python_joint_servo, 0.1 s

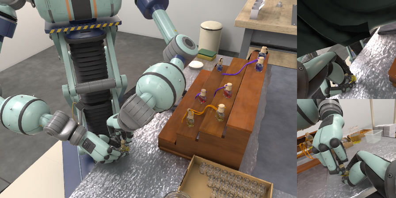R joints 26 30 -56 97 52 -29 49, 486 35 15, -17 77 -62, 98 21 0, 5, tips 15 33 124, 15 61 126, 7 45 63, -10 43 56. L joints 59 13 -66 67 92 -103 -107, 485 42 55, 0 -1 -100, 93 37 0, 5, tips 17 -36 125, 24 -53 125, 5 -58 125, -10 -43 56. Torso joints 341. Camera 1019 -45 609, -77 24 -59, 31 95 -1
right.servo_j([0.462, 0.519, -0.973, 1.697, 0.900, -0.508, 0.851])
right.gripper.move(0.005)
right.move_thumb(0.015, 0.033, 0.124)
right.move_index(0.015, 0.061, 0.126)
right.move_middle(0.007, 0.045, 0.063)
right.move_ring(-0.010, 0.043, 0.056)
left.servo_j([1.038, 0.232, -1.161, 1.167, 1.597, -1.796, -1.870])
left.gripper.move(0.005)
left.move_thumb(0.017, -0.036, 0.125)
left.move_index(0.024, -0.053, 0.125)
left.move_middle(0.005, -0.058, 0.125)
left.move_ring(-0.010, -0.043, 0.056)
torso.move(0.341)

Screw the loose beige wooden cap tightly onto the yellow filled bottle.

right.servo_j([0.463, 0.517, -0.976, 1.692, 0.903, -0.507, 0.847])
right.gripper.move(0.000)
right.move_thumb(0.015, 0.048, 0.119)
right.move_index(0.018, 0.046, 0.120)
right.move_middle(0.006, 0.045, 0.063)
right.move_ring(-0.010, 0.042, 0.057)
left.servo_j([1.117, 0.195, -1.301, 1.099, 1.655, -1.820, -2.045])
left.gripper.move(0.000)
left.move_thumb(0.011, -0.049, 0.120)
left.move_index(0.023, -0.050, 0.124)
left.move_middle(0.006, -0.050, 0.121)
